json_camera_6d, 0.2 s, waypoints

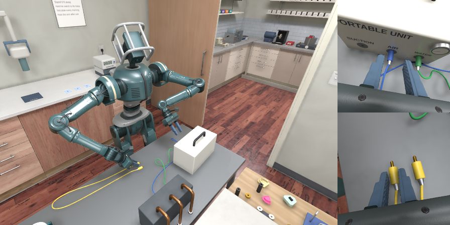R -203 317 1156, 52 44 73, 57 45 -69, 18. L 64 128 1232, 53 85 0, -64 39 -66, 34. Base. Camera 899, 2 -85 -53
{"right": {"position": [-0.203, 0.317, 1.156], "rotation": [0.631, -0.775, 0.020, 0.573, 0.449, -0.686], "gripper": 0.018}, "left": {"position": [0.064, 0.128, 1.232], "rotation": [0.561, -0.349, -0.751, -0.639, 0.395, -0.660], "gripper": 0.034}, "base": [0.000, 0.000, 0.000]}

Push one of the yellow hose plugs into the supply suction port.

{"right": {"position": [-0.203, 0.317, 1.155], "rotation": [0.636, -0.771, 0.015, 0.561, 0.449, -0.696], "gripper": 0.000}, "left": {"position": [0.064, 0.129, 1.233], "rotation": [0.560, -0.344, -0.753, -0.639, 0.399, -0.658], "gripper": 0.034}, "base": [0.000, 0.000, 0.000]}
